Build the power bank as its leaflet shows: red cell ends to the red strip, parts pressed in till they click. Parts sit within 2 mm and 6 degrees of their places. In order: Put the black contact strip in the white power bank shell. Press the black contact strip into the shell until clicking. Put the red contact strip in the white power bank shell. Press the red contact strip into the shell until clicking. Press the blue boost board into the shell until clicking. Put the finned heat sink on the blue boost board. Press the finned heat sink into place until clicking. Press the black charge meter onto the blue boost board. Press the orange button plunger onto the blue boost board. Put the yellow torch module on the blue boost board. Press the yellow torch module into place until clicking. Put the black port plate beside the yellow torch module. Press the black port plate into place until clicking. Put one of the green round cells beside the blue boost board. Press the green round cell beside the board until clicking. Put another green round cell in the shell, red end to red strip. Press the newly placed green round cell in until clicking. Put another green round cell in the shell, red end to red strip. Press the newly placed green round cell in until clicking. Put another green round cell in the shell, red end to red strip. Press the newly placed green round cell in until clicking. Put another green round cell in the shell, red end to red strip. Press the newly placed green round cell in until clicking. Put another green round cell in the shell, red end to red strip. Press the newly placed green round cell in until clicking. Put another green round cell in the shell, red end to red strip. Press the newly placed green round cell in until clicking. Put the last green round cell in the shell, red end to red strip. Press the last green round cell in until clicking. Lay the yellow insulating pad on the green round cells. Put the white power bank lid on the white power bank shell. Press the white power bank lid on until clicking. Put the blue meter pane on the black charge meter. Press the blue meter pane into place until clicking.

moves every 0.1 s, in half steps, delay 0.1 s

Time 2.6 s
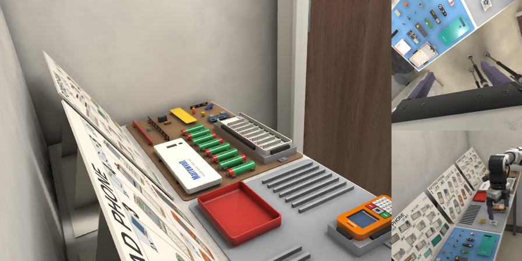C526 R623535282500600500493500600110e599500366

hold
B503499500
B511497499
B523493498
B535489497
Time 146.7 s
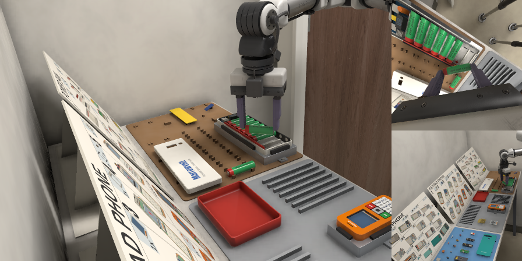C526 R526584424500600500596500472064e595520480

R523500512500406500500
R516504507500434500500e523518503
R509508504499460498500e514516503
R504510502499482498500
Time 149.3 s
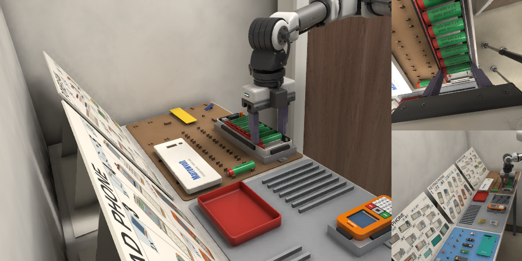C526 R531592426499600501590500543072e602527481

R500494500
R500490500500500500482
R500490500
hold
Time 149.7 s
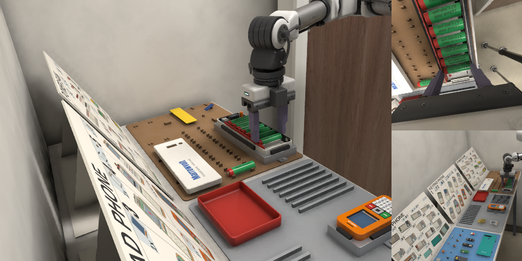C526 R531591426499600501590500543056e602526481

hold
hold
R500504500
R500508500
R500512500
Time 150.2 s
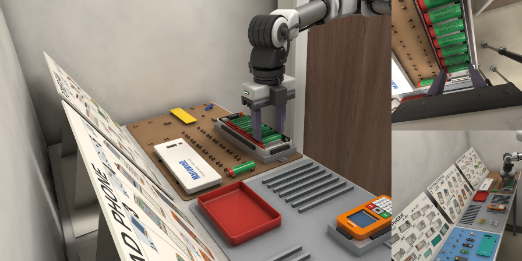C526 R531591426499600501590500543052e602526481

R500516500
R500522500
R500530500
hold
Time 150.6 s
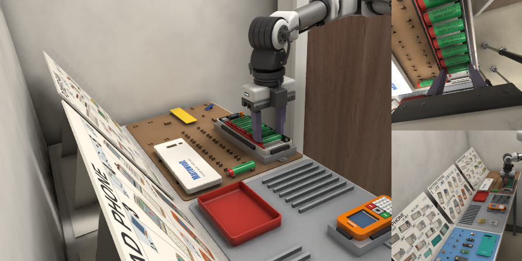C526 R531592426499600501590500543052e601526481

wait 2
R500522500
R499512498497500499525
R498492497
R491474489
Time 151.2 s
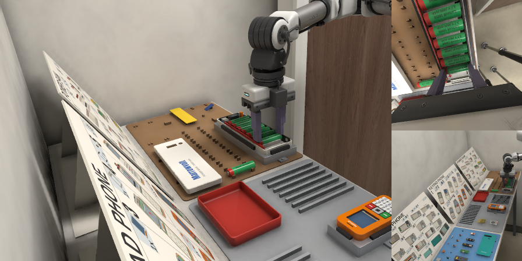C526 R531592426500600501590500543052e601526481

R471468471
R452478450
R434492432
R425500424
